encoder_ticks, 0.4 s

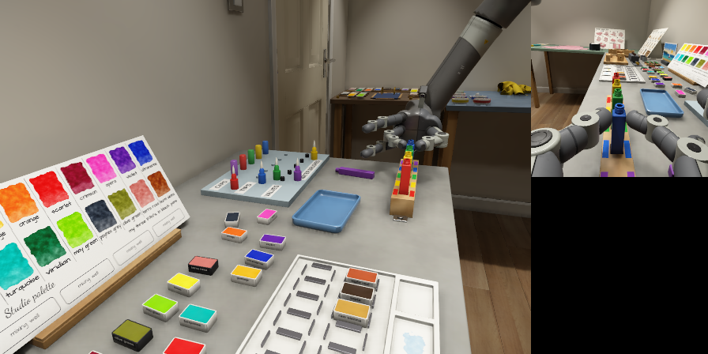R joints 35 80 27 90 -14 105 -95, 407 107 90, -59 80 -6, 81 59 1, 15, tips 0 -20 174, 30 95 176, 0 18 176, -30 95 176. Torso joints 829. Base. Camera -135 738 302, 84 -42 -34, -46 -89 -4
2443,2962,2354,3072,1894,3242,966,15,0,-20,174,30,95,176,0,18,176,-30,95,176,829,0,0,2048

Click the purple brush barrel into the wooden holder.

2433,2863,2348,3117,1890,3270,1028,21,0,-24,175,30,111,168,0,22,178,-30,111,167,829,0,0,2048
